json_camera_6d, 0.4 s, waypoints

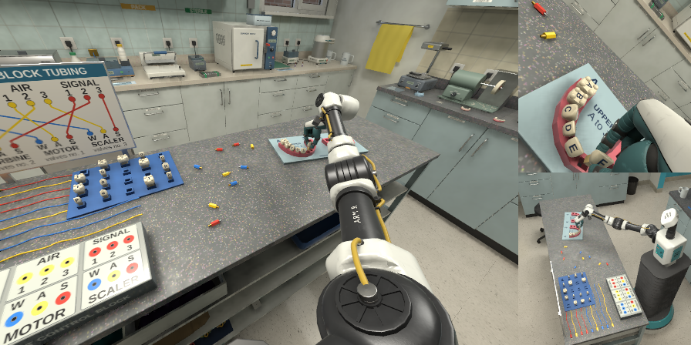R 217 -123 856, 1 74 67, -54 -56 63, 5, tips 16 32 124, 16 58 126, 6 45 63, -10 43 56, -22 42 51. Base. Head -46 35. Camera 1385, 6 -77 -63
{"arm": {"position": [0.217, -0.123, 0.856], "rotation": [-0.845, 0.365, -0.392, -0.535, -0.559, 0.633], "gripper": 0.005, "thumb": [0.016, 0.032, 0.124], "index": [0.016, 0.058, 0.126], "middle": [0.006, 0.045, 0.063], "ring": [-0.010, 0.043, 0.056], "little": [-0.022, 0.042, 0.051]}, "base": [0.000, 0.000, 0.000], "head": [-0.799, 0.618]}

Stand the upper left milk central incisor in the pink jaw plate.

{"arm": {"position": [0.217, -0.121, 0.854], "rotation": [-0.845, 0.365, -0.392, -0.535, -0.560, 0.633], "gripper": 0.000, "thumb": [0.018, 0.048, 0.119], "index": [0.019, 0.042, 0.120], "middle": [0.006, 0.044, 0.063], "ring": [-0.010, 0.042, 0.056], "little": [-0.022, 0.042, 0.051]}, "base": [0.000, 0.000, 0.000], "head": [-0.799, 0.618]}
